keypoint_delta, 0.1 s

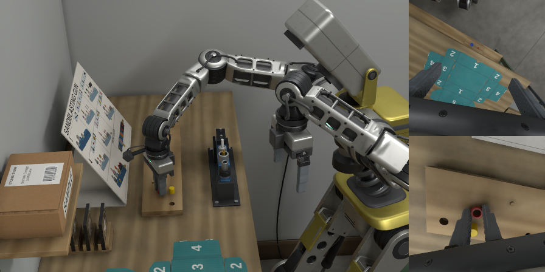R -163 1206 1577, 0 100 0, -45 0 89, 19. L 162 889 1214, 0 100 0, 32 0 -95, 110. Camera 1244, -2 55 84, 100 3 0

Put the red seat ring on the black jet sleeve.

R501482500498500505503500496 L500500500
